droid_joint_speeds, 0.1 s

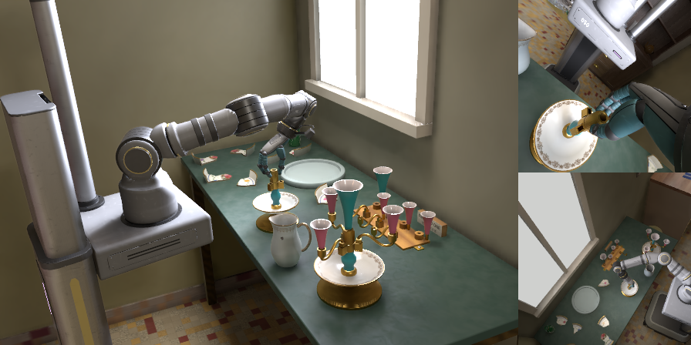R joints 27 75 69 68 -39 101 -129, 462 84 169, 0 0 -100, -96 27 0, 20, tips 12 21 105, 20 53 106, 5 54 105. Torso joints 565. Base. Camera -256 -1151 761, 44 81 -38, 86 -50 -7

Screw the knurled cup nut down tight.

[0.23, -0.04, 0.01, 0.18, 0.19, -0.31, 0.46, 0.80, 0.000, 0.000, 0.000, 0.001, 0.010, -0.002, 0.000, -0.013, 0.000, 0.000, 0.000, 0.000, 0.00]
